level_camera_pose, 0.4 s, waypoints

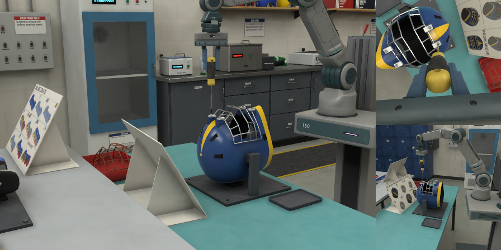R 81 128 1535, 0 100 0, -99 0 -16, 31. Base. Camera 1331, 0 22 98, 100 1 0
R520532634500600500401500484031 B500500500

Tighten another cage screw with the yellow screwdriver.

R520532634500600500411499455022
